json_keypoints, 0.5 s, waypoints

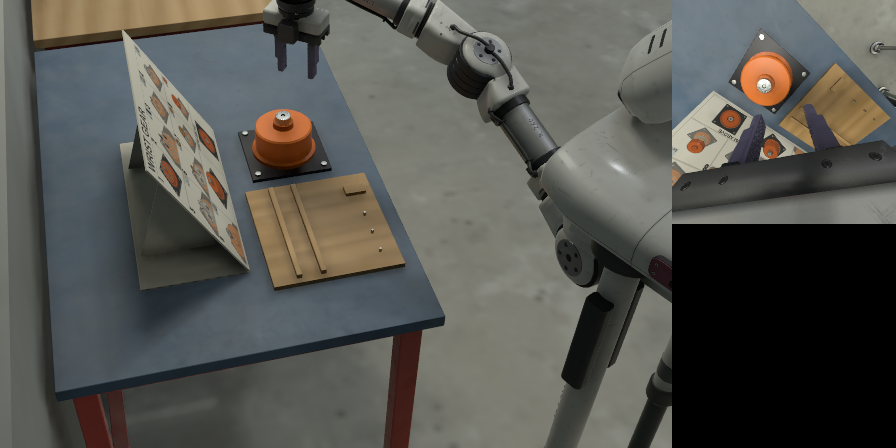R 867 118 226, 0 0 -100, -88 -47 0, 50. Base. Camera -318 1001 1208, 56 -47 -68, -63 -78 2
{"arm": {"points": [867.3, 118.1, 345.7, 898.4, 134.0, 225.7, 836.5, 101.1, 225.7]}, "base": [0.0, 0.0, 0.000]}

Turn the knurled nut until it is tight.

{"done": true}
